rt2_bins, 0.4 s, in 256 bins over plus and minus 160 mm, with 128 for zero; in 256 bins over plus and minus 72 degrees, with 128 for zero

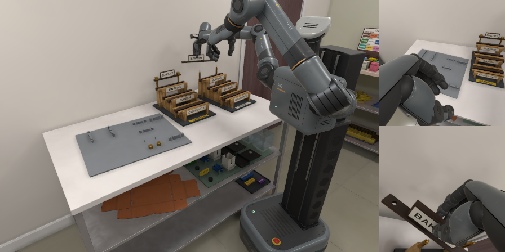R 247 -840 320, 5 -7 -100, -10 -99 6, 6, tips 17 35 123, 25 58 124, 6 57 125, -13 56 121. L 464 -6 523, -40 -34 -85, -76 64 10, 29, tips 17 -24 123, 26 -70 125, 6 -70 124, -15 -70 121. Base. Camera 897 828 728, -29 -83 -48, -94 34 -3

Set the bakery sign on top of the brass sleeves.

0 129 128 128 128 128 128 255 128 128 128 128 128 128 128 128 128 128 128 128 128 128 128 128 128 128 178 128 128 128 128 128 128 128 128 128 128 128 128 84 130 120
